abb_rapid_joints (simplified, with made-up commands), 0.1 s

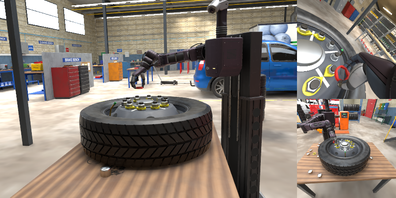R joints 75 47 -73 111 51 -80 59, 538 -135 296, -1 0 -100, 100 6 -1, 36, tips 12 14 105, 20 63 105, 5 62 105, -8 36 48, -18 34 44. Torso joints 698. Base. Camera 984 1213 463, -35 -92 -17, -93 36 -3
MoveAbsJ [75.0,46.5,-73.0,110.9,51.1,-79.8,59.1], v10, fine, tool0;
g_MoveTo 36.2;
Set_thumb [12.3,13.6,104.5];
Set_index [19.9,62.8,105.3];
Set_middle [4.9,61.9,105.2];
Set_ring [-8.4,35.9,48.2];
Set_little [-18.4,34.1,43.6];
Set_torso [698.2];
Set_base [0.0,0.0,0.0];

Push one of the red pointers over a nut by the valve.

MoveAbsJ [81.7,40.2,-81.8,105.1,49.7,-81.4,70.5], v400, fine, tool0;
g_MoveTo 21.5;
Set_thumb [13.3,22.5,103.5];
Set_index [19.0,58.1,105.1];
Set_middle [5.0,59.3,105.2];
Set_ring [-8.6,35.1,48.8];
Set_little [-18.2,34.2,43.5];
Set_torso [697.0];
Set_base [0.1,0.1,0.0];
